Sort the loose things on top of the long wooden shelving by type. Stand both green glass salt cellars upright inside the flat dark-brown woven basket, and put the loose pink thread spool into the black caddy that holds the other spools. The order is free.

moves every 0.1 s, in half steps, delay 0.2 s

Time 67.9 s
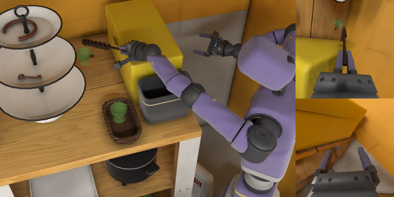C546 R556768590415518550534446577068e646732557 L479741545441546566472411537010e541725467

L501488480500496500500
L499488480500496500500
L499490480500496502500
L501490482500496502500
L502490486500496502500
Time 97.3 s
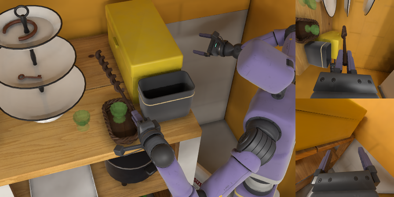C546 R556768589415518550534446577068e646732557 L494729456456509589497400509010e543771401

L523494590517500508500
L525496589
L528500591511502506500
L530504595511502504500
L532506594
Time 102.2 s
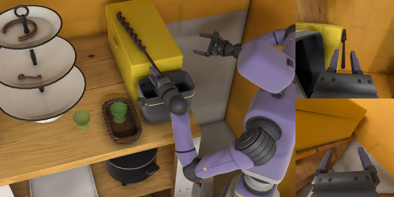C546 R557768590415518550534446577068e646732557 L505742514452501588501400502030e544782437

L454500464470492513500
L452500465468492513500
L452500465466492515500e476462489
L450500465466492515500
L451500467468490515500
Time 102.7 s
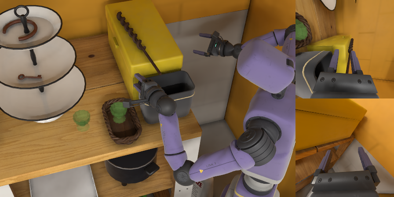C546 R557768590415518550534446577068e646732557 L492742505446519582511405529030e535771428

L449500469468490515500
L447502471468492513500
L448502473468492513500
L448502473468492515500
L450502477468492515500
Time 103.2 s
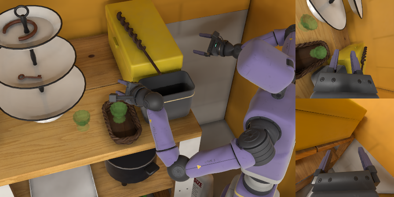C546 R557768590415518550534446577068e646732557 L477743497436535569520421559030e530761426

L450502479468490515500
L449502481468490515500
L447502486466492515500
L448504488466492515500
L448504488468492515500
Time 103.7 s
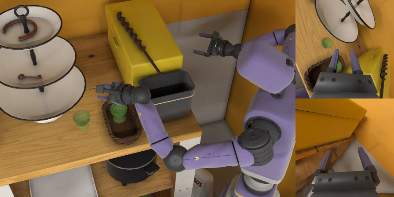C546 R557768590415518550534446577068e646732557 L462744491426545550524447581030e527752429

L452502489472492514500
L458502490473492512500
L471502492481494509500
L483500494487498508500
hold
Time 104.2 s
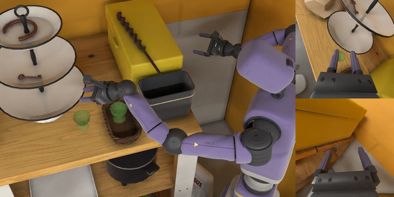C546 R557768590415518550534446577068e646732556 L447745489417547531522476595030e526743439

L501500496
hold
hold
hold
hold
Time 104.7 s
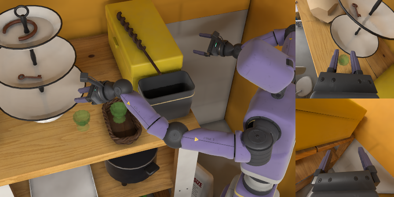C546 R557768590415518550534446577068e646732556 L444745488416546527522483596030e527741442

L508500497
hold
hold
L505498495
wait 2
R504502497 L505504495
R504512497e500526502 L503516495e499514508
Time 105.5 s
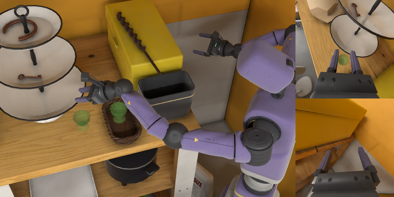C546 R557768590415518550534446577068e646732556 L444745489416546528522483596030e527741442

R506526497e498534500 L503530495e498530510
R504540497e496544503 L504542497e497540507
R504544497e496548503 L504546497e496540503
R504534497e496538503 L503536495500500500500e497534505
R503526495500500500500e496530501 L503528493e495528505
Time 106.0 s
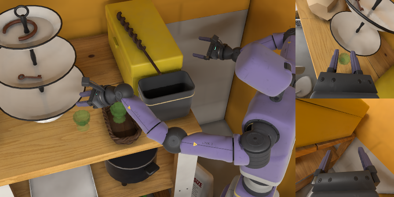C546 R556774590415518550534446577068e645738557 L445752489416546527522483596030e526748441

R505530495e496534501 L503530495e495534507
R504534497e496538503 L503536495e495540505
R504536497e496540503 L504536497e495538505
R504534497e496538503 L504534497e495536505
R504534497e496538503 L503536495e495538505
